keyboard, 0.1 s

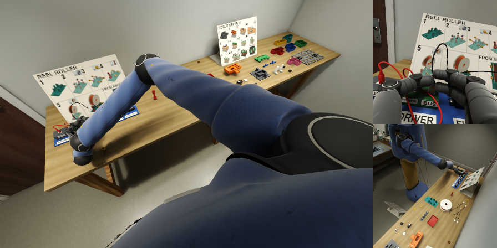R -608 641 473, -49 8 87, 86 -10 50, 0, tips 0 -13 158, 15 4 159, -15 11 160. Base. Camera 1559, 0 82 57, 100 0 0

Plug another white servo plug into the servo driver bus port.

> f1 w1
